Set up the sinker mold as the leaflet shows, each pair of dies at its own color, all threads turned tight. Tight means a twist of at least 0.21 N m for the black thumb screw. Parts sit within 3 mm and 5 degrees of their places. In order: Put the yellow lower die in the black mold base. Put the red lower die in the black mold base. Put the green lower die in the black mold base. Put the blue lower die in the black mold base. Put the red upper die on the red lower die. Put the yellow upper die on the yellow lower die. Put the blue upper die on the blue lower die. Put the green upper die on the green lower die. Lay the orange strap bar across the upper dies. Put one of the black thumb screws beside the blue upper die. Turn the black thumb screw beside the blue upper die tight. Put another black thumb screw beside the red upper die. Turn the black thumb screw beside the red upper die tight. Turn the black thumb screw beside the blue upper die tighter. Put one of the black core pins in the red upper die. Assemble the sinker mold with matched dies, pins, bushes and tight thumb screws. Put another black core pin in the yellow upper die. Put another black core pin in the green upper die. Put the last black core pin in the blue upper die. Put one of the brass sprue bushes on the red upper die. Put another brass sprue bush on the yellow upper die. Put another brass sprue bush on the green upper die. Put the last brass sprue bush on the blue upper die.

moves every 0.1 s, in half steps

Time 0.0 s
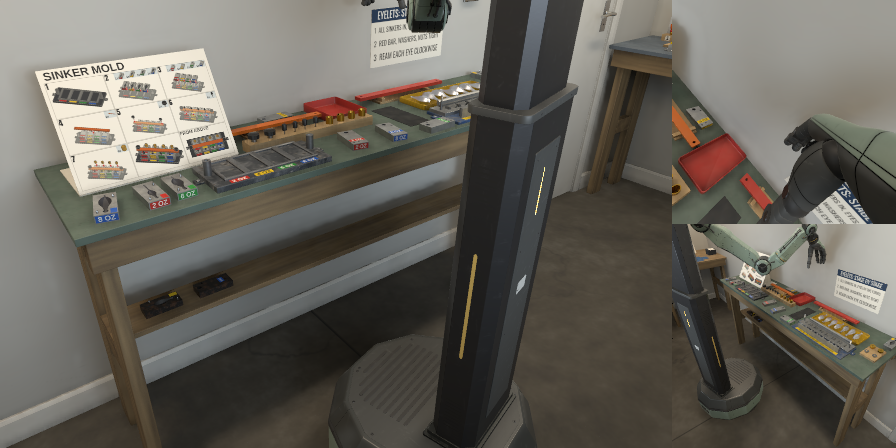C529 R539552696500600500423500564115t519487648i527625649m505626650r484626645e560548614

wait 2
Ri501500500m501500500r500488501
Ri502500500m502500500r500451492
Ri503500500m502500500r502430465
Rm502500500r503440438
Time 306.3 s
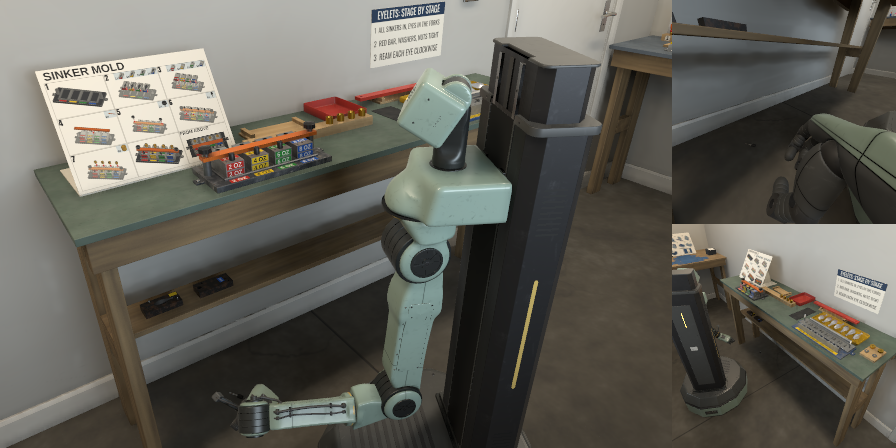C529 R437789502454586524546500589017t523531629i523581630m508553590r487548580e536744479

R500540500e500540500
R500540500e500540500
R500538500e500540500
R500540500e500540500
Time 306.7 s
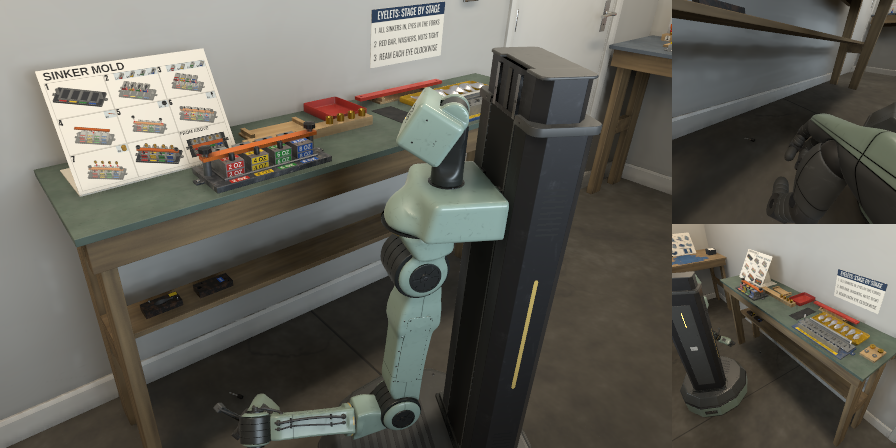C529 R437798502454586524546500589017t523531629i523581630m508553590r487548580e536753479

R500540500e500540500
R500538500e500540500
R500534500e500540500
R500530500e500540500
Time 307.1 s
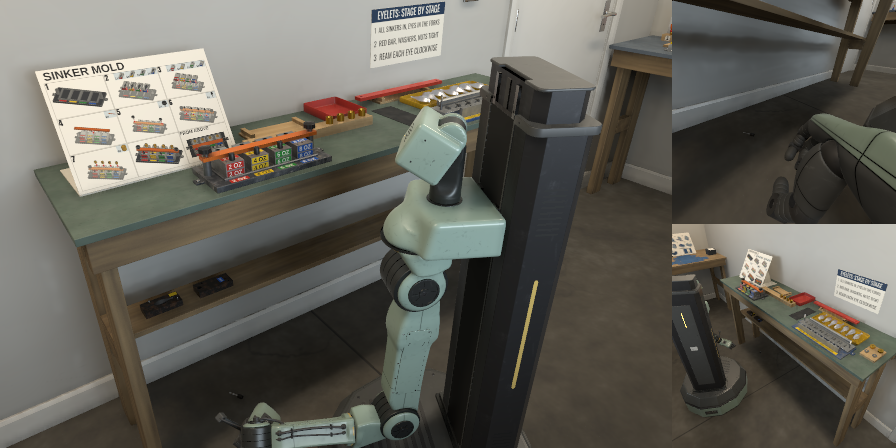C529 R437806502454586524546500589017t523531629i523581630m508553590r487548580e536762479

R500524500e500532500
R500516500e500520500
R500510500e500510500
hold
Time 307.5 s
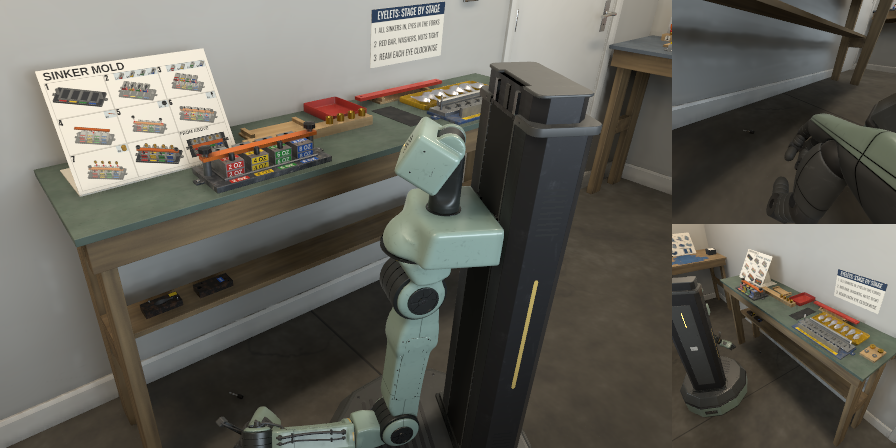C529 R437809502454586524546500589017t523531629i523581630m508553590r487548580e536768479

hold
R498502505
R491510524t500501500i500499500
R484518547t500503499i500497499m500500498r500500498
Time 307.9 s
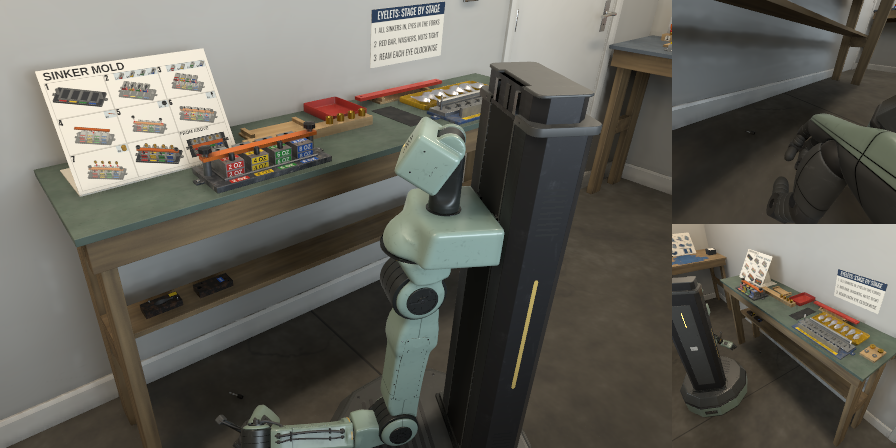C529 R436811506454586524546500589016t523532629i523581630m508553590r487548580e536767479

R477528572t499500500i500499500m500500499r500500499
R471532587t500502500i500498500
R471534592t500500501i500500501m500500501r500500501
R471534592500500500500t500501500i500499500
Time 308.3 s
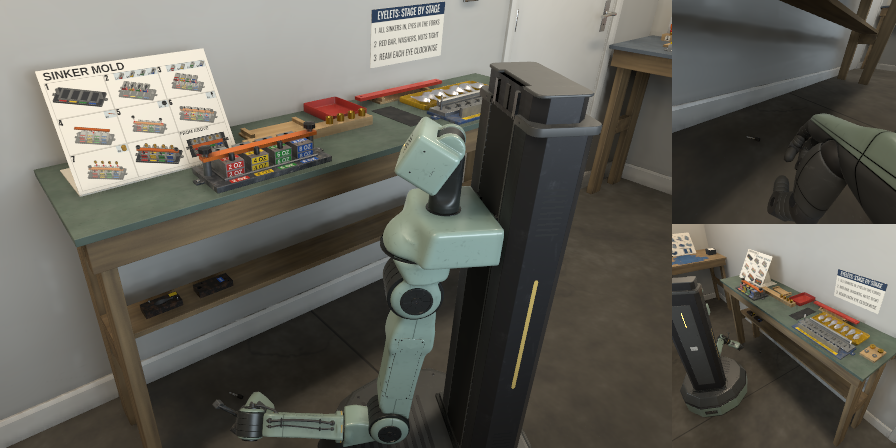C529 R430818525454586523546500589014t522533629i523579631m508552589r487548579e532767480

R469534593i500501500
R469534593
R469534593
R470534595
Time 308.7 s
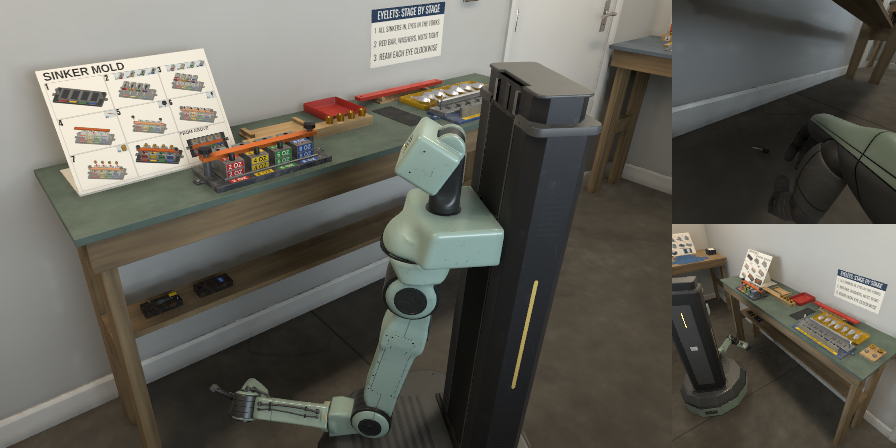C529 R423826545454586523546500589014t522534628i523580630m508553589r487548580e522766484

R469534593i500499500
R470534590
R476538574
R482540552
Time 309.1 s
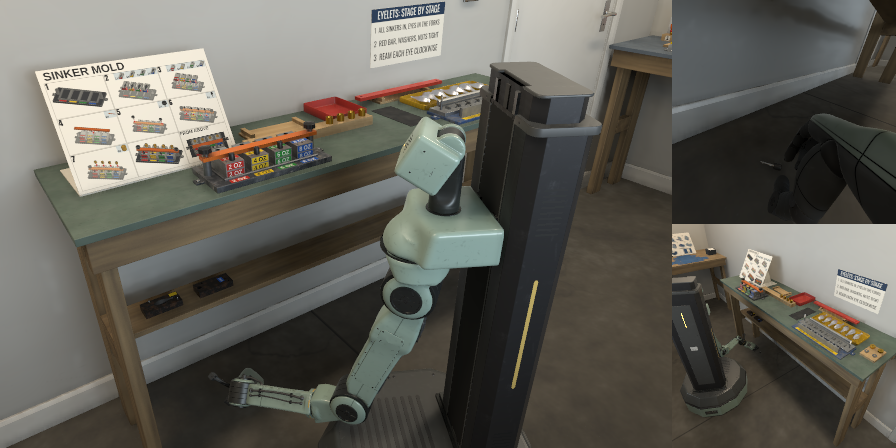C529 R417834563454586523546500589013t522534628i523580630m508553589r487548580e510762491

R490532526
R497518508
R500508500
hold
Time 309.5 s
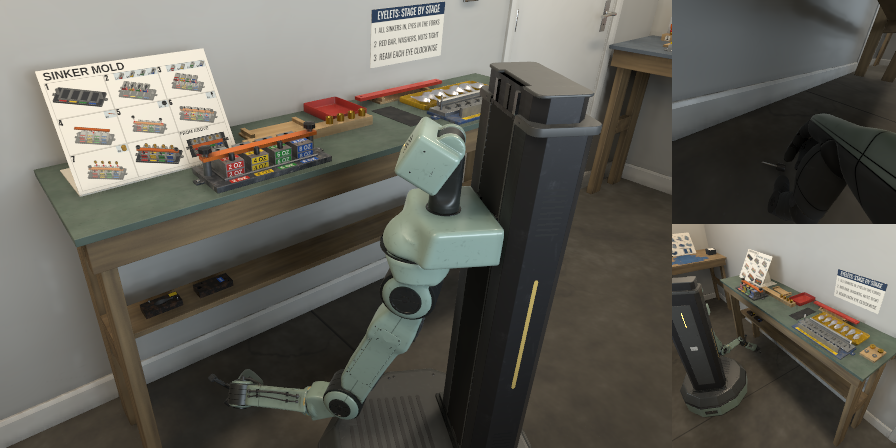C529 R416838566454586524546500589013t522534628i523579630m508553589r487548580e506761494

R500502500500498500500
hold
hold
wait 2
R500502500
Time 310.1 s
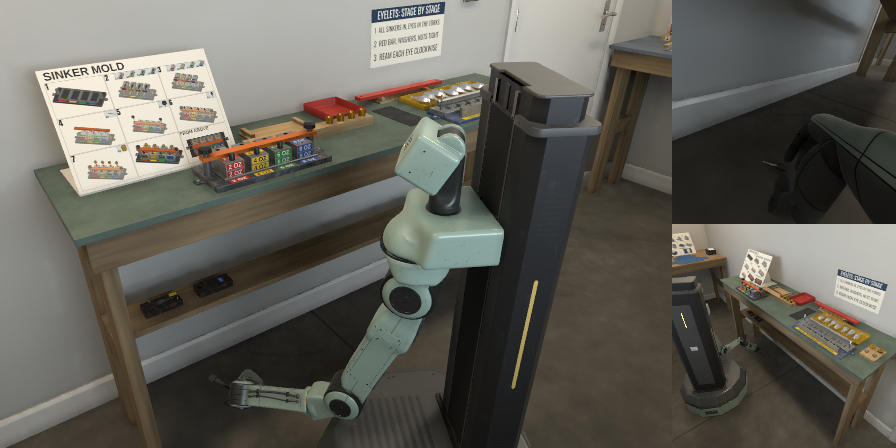C529 R416838566454586523545500589013t522534628i523579630m508553589r487548580e507761494

R500506500e500506500
R500508500e500510500
Re500508500
hold
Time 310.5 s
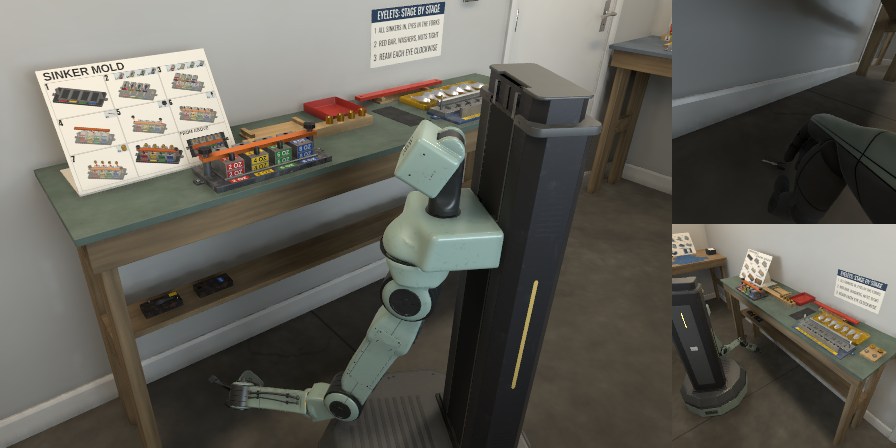C529 R416839566454586523545500589013t522534628i523579630m508553589r487548580e507762494

hold
R501504502
R502514514
R502526530501498502500
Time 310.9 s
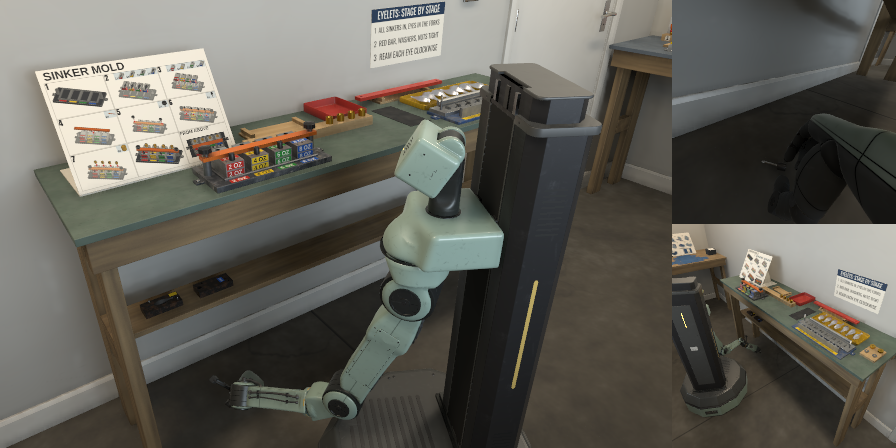C529 R416841568454586523545500589013t522534628i523579630m508553589r487548580e506762495

R503532536501496502500
R503530536501496502500
R502530534501496502500
R502530530
